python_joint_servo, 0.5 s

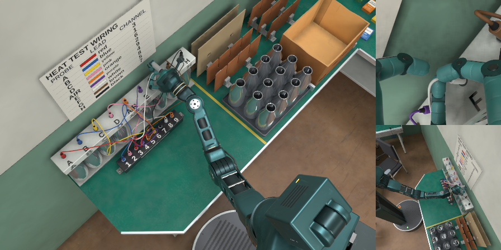R joints 34 39 69 80 -23 106, 727 -332 269, 87 -18 -45, -44 8 -89, 8, tips 0 -21 136, 6 4 133, -8 5 134. Torso joints 627. Base. Camera 204 224 1505, 21 -33 -92, -84 -54 1
arm.servo_j([0.602, 0.689, 1.203, 1.398, -0.401, 1.847])
arm.gripper.move(0.008)
arm.move_thumb(0.000, -0.021, 0.136)
arm.move_index(0.006, 0.004, 0.133)
arm.move_middle(-0.008, 0.005, 0.134)
torso.move(0.627)
base.move(0.000, 0.000, 0.000)

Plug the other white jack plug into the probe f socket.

arm.servo_j([0.614, 0.624, 1.342, 1.243, -0.431, 2.020])
arm.gripper.move(0.030)
arm.move_thumb(0.000, -0.022, 0.136)
arm.move_index(0.020, 0.012, 0.137)
arm.move_middle(-0.020, 0.011, 0.137)
